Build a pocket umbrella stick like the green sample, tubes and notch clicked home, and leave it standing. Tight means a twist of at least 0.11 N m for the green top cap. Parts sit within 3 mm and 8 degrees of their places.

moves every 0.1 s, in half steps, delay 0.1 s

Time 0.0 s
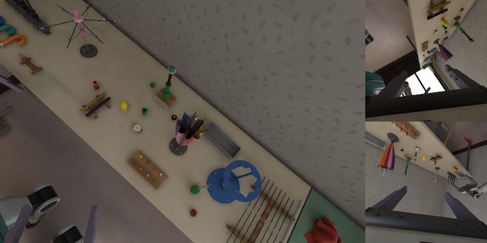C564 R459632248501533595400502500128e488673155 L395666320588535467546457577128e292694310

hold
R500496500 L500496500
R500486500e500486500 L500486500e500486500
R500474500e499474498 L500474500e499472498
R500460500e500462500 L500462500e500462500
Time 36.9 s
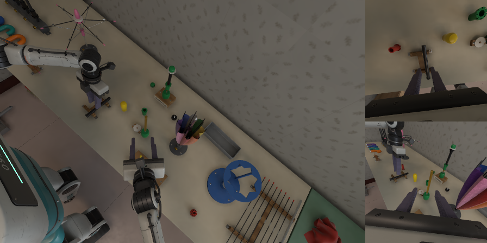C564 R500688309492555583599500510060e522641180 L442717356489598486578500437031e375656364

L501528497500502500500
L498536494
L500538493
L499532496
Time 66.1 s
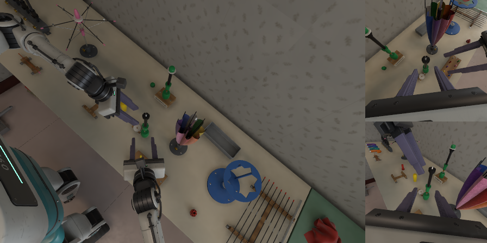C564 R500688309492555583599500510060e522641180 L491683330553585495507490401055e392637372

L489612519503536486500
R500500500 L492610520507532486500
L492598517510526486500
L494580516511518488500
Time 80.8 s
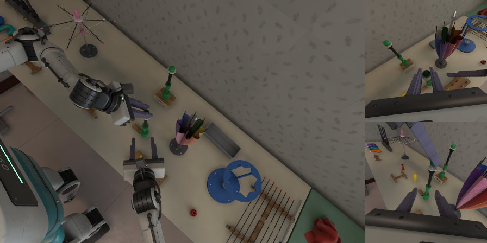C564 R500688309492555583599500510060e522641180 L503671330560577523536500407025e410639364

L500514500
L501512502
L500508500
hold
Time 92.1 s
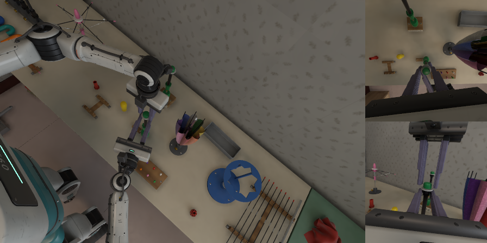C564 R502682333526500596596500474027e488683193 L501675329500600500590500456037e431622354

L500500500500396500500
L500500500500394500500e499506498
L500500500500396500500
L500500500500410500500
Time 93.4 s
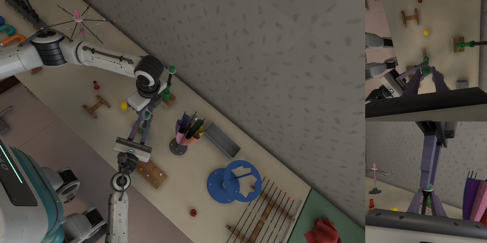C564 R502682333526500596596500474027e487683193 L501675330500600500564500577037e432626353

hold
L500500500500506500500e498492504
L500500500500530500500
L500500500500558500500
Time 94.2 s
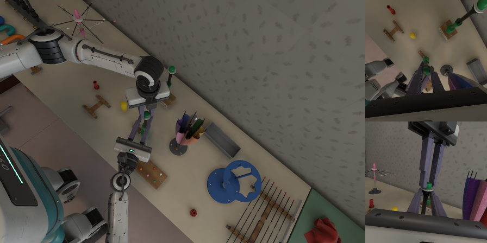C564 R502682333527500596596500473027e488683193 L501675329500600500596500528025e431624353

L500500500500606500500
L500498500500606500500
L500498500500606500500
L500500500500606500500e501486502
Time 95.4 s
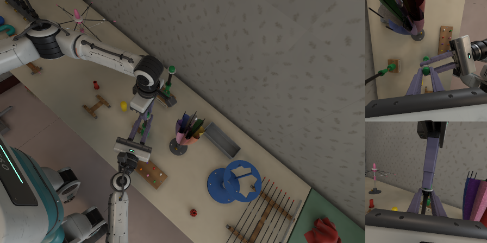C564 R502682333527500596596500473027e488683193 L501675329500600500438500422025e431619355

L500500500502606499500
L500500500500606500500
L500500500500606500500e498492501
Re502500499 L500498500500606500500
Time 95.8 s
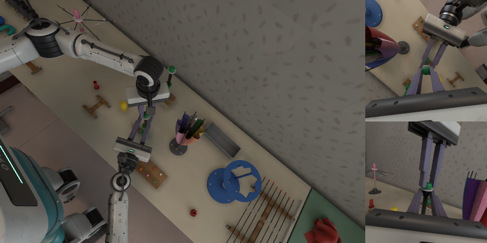C564 R502682333527500596596500473027e487682193 L501676329500600500400500491025e431618355

L500498500500606500500
L502500499500604500500e498494501
L502498499500592500500
L500498500500572500500
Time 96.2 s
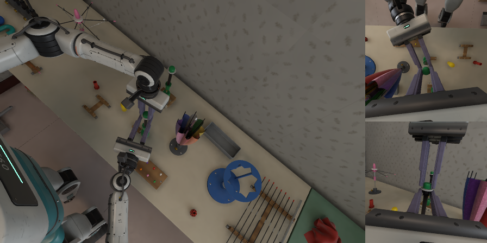C564 R502682333527500596596500473027e488683193 L501675329500600500418500557025e431617355

L500500500500540500500
L500500500499514498500
hold
hold
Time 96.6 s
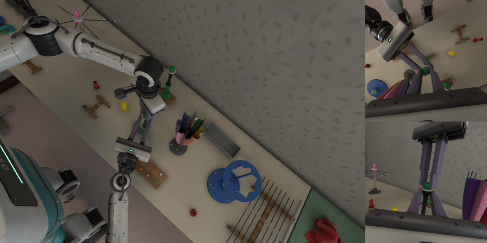C564 R502682333527500596596500473027e487683193 L501676329500600500442500582025e431617355

L500498500500500500512
hold
hold
hold
hold
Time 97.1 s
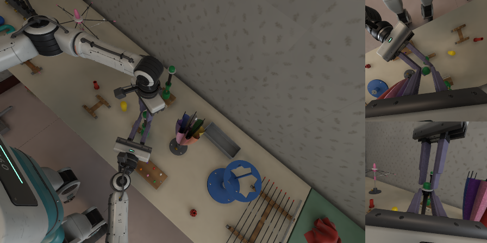C564 R502682333526500596596500474027e488683193 L501675329500600500443500582037e431617355

hold
L500500500500494500500
L500500500500470500500
L500502500500442500500
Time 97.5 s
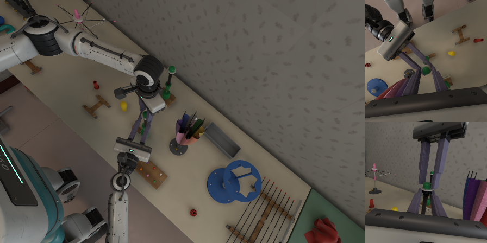C564 R502682333526500596596500474027e488683193 L501675330500600500435500576037e431617355

L500502500500418500500e500502500
L499500498500402500500
L500498500500396500500
L500500500500394500500e500500500
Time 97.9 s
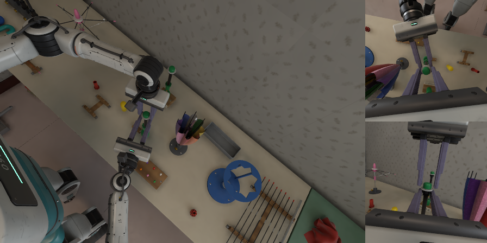C564 R502682333526500596596500474027e488683193 L501675329500600500403500526037e431618355

L500500500500394500500
L500500500500394500500
L500500500498394501500
L500500500498396501500e503500498
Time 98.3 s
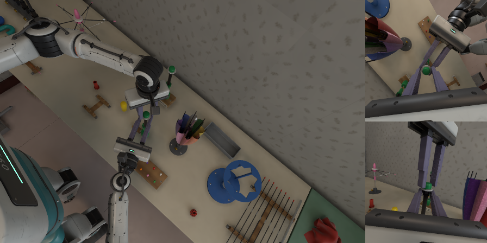C564 R502682333526500596596500474027e488683193 L501675329500600500420500439037e431619355

L500500500500396500500
L500500500500394500500
L499500498500394500500
L500500500500394500500
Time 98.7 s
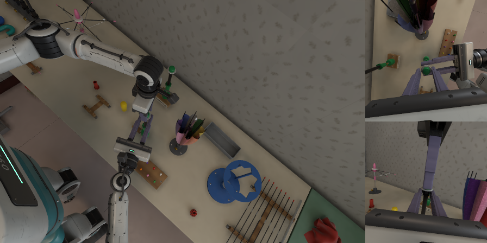C564 R502682333526500596596500474027e488683193 L501675330500600500478500402037e431619355

L500500500498394501500e502500499
L500500500498394501500
L500500500500394500500
L499500498500394500500
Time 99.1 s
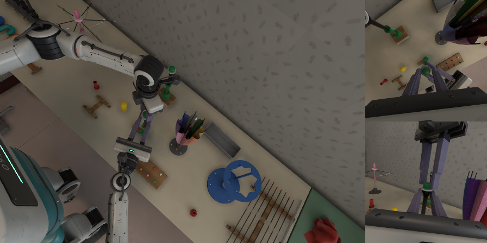C564 R502682333526500596596500474027e488683193 L501675329500600500564500423037e431621354

L500498500500396500500
L500500500500396500500
L500502500500394500500e502502499
L500500500500394500500
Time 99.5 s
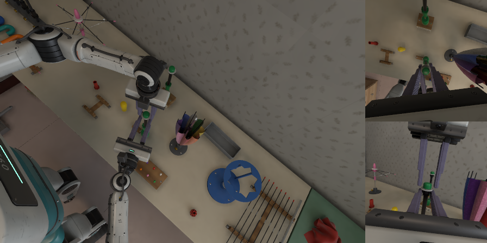C564 R502682333526500596596500474027e488683193 L501675329500600500598500482037e431623354

L500498500500394500500
L500500500500396500500
L500500500500410500500
L498502501500428500500
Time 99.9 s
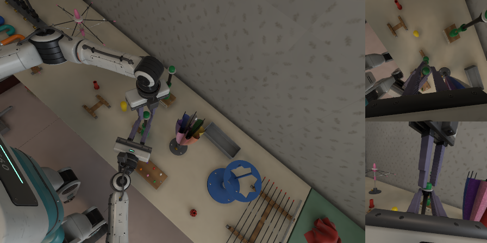C564 R502682333526500596596500474027e488683193 L501675329500600500582500557037e432624353

L500500500500460500500
L500500500500488500500
hold
L500500500500500500482
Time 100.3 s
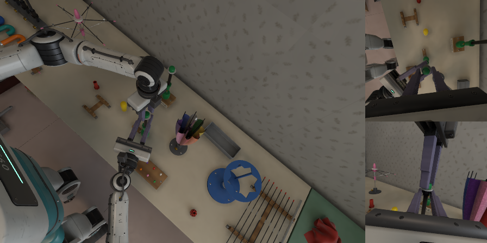C564 R502682333526500596596500474027e488683193 L501675329500600500565500576037e432625353

hold
L500500500
hold
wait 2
L500502500500504500500
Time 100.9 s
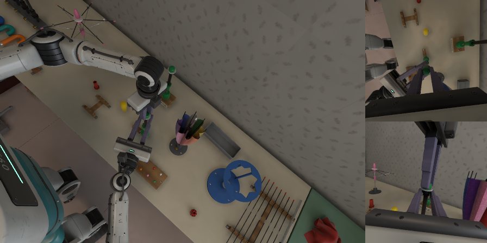C564 R502682333527500596596500473027e488683193 L501675329500600500565500576025e432625353

L500502500500530500500e499490503
L500500500500558500500
L500500500500582500500
L500502500500598500500
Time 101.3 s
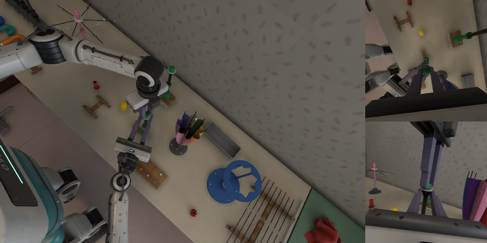C564 R502682333527500596596500473027e488683193 L501675329500600500585500553025e432624353

L500500500500604500500
L500500500500606500500e498488504
L500500500500606500500
L500500500500606500500
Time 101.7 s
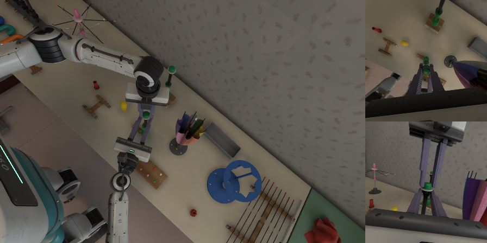C564 R502682333527500596596500473027e488683193 L501675329500600500599500486025e431622354

L500500500500606500500
L500500500500606500500
L500500500500606500500e501486502
L500500500500606500500
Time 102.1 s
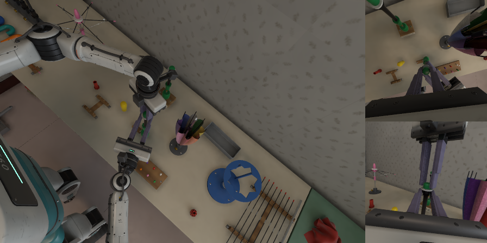C564 R502682333527501596596500473027e488683193 L501675329500600500559500419025e431622354

L500500500500606500500
L500500500500608500500
L500500500502608499500
L500500500502606499500
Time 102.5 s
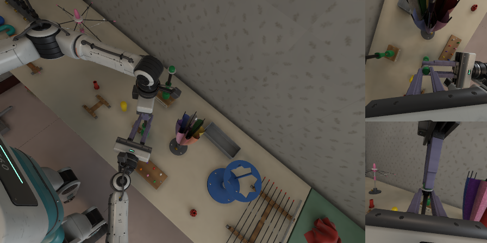C564 R502682333527500596596500473027e488683193 L501675329500600499481499402025e431620355

L500500500500606500500e498492501
L502500499500606500500
L500500500502606499500
L500500500502606499500
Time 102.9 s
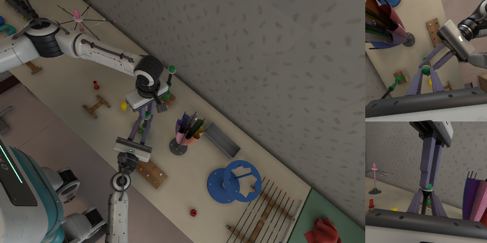C564 R502682333527500596596500473027e487683193 L501675329500600499416500446025e431619355

L500500500500606500500e501488502
Re506500498 L500500500500606500500
L502500499500606500500
L500500500500604500500
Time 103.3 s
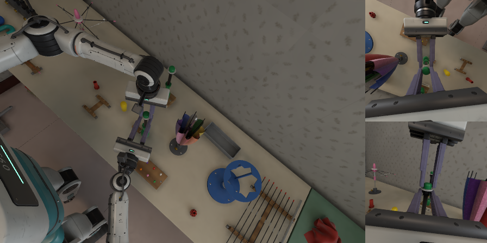C564 R502682333527500596596500473027e488683193 L501676329500600500403500523025e431617355

L500502500500590500500
L500500500500572500500
L500500500500540500500
L500500500500514500500
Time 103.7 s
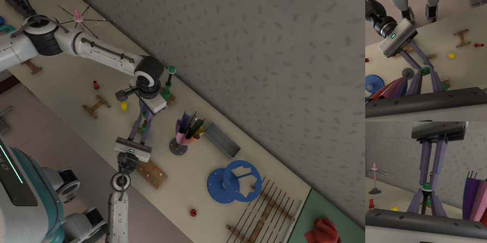C564 R502682333527500596596500473027e487683193 L501676329500600500439500579025e431616355

hold
hold
L500500500500498500512
hold
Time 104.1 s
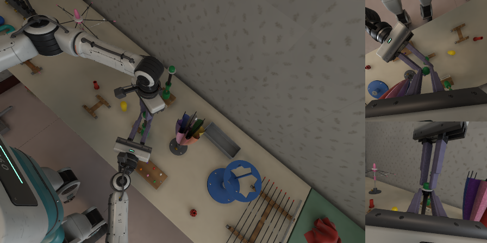C564 R502682333527500596596500473027e488683193 L501676329500600500444500583025e431616355

hold
hold
hold
hold
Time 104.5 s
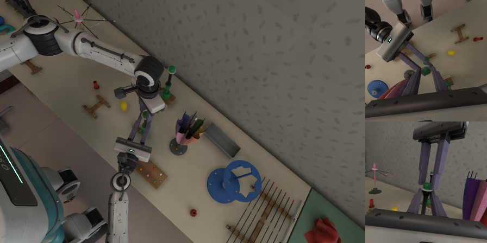C564 R502682333526500596596500474027e488683193 L501676329500600500443500582037e431617355

L500500500500496500500
L500500500500472500500
L500500500500442500500
L500500500500418500500
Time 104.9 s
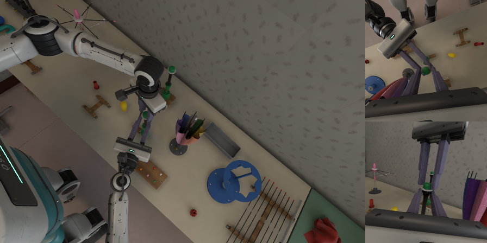C564 R502682333526500596596500474027e488683193 L501676330500600500431500573037e431617355

L499500498500402500500
L499500498500396500500e498502501
L500500500500394500500
L500498500500394500500
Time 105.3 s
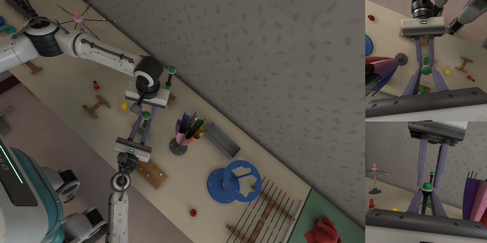C564 R502682333526500596596500474027e488683193 L501676329500600500400500508037e431618355

L500500500500394500500e500502500
L500500500500394500500
L500500500500396500500
L500500500500396500500
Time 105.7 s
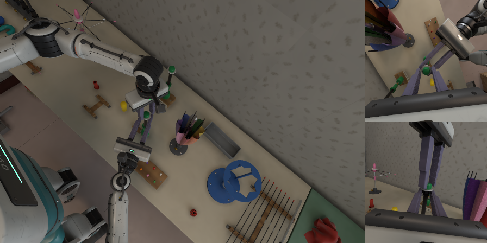C564 R502682333526500596596500474027e488683193 L501675329501600500426500433037e431619355

L500500500498394501500e502500499
L500500500498394501500
L500500500500394500500
L499500498500394500500
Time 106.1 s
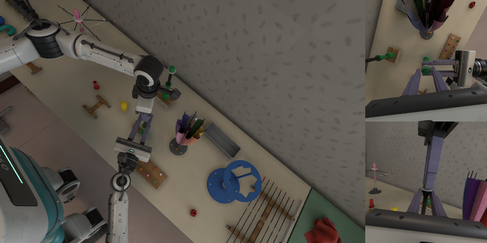C564 R502682333527500596596500473027e488683193 L501675330500600500497500400037e431619355

L499500498500394500500
L500500500500394500500e503502498
L500500500498394501500
L500500500498394501500
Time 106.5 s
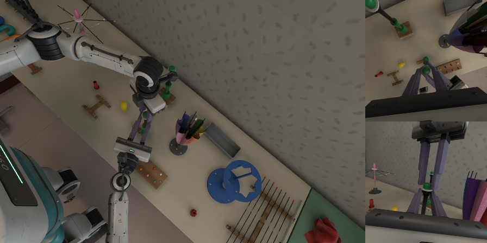C564 R502682333526500596596500474027e488683193 L501675329500600500577500436037e431621354

L500500500500396500500
L500500500500396500500e502502499
L500500500500394500500
L501500502500394500500
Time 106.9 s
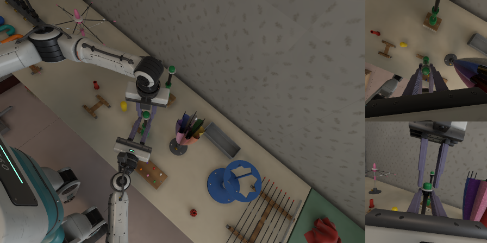C564 R502682333526500596596500474027e488683193 L501675329500600500600500500037e431623354

L500500500500396500500
L500500500500410500500
L500500500500430500500e500500500
L500500500500460500500
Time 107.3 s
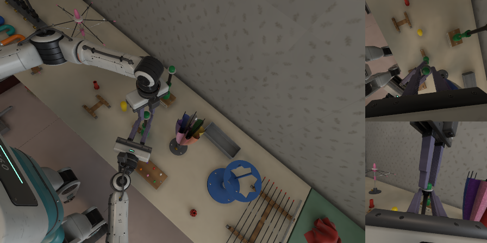C564 R502682333526500596596500474027e488683193 L501676329500600500575500566037e432625353

L500500500500486500500
hold
L500500500500500500482
hold
hold
